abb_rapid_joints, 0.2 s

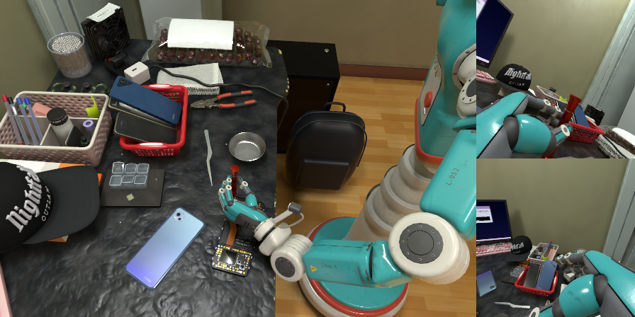R joints 84 44 -37 91 -89 71 -128, 422 -94 344, -5 79 -61, 99 10 5, 63, tips 10 -8 81, 14 69 82, 3 70 83, -8 70 80, -19 69 68. L joints 26 61 -53 72 40 50 101, 390 241 94, 42 -91 0, -87 -41 -26, 6, tips 12 -25 81, 13 -42 84, 2 -40 83, -9 -39 81, -14 -26 40. Torso joints 299. Camera 300 585 632, 15 -59 -80, -96 -27 2
T_ROB_R: MoveAbsJ [83.8,44.4,-37.3,90.7,-88.9,71.4,-128.1], vmax, fine, tool0;
T_ROB_R: g_MoveTo 63.4;
T_ROB_R: Set_thumb [9.8,-7.6,81.3];
T_ROB_R: Set_index [13.9,69.4,82.1];
T_ROB_R: Set_middle [2.6,69.8,82.7];
T_ROB_R: Set_ring [-8.3,70.1,80.3];
T_ROB_R: Set_little [-18.6,68.6,67.6];
T_ROB_L: MoveAbsJ [25.5,61.1,-53.3,71.7,39.9,49.9,101.3], vmax, fine, tool0;
T_ROB_L: g_MoveTo 6.1;
T_ROB_L: Set_thumb [12.2,-25.3,81.2];
T_ROB_L: Set_index [13.3,-42.3,84.1];
T_ROB_L: Set_middle [2.4,-40.4,83.4];
T_ROB_L: Set_ring [-8.5,-38.7,80.5];
T_ROB_L: Set_little [-14.3,-25.8,39.8];
Set_torso [298.6];

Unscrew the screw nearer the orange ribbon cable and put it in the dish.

T_ROB_L: MoveAbsJ [25.4,61.9,-53.0,73.0,40.3,49.1,101.1], vmax, fine, tool0;
T_ROB_L: g_MoveTo 0.0;
T_ROB_L: Set_thumb [11.1,-39.0,75.2];
T_ROB_L: Set_index [13.1,-31.5,80.8];
T_ROB_L: Set_middle [2.8,-35.0,81.1];
T_ROB_L: Set_ring [-8.3,-37.6,80.2];
T_ROB_L: Set_little [-13.5,-25.9,39.5];
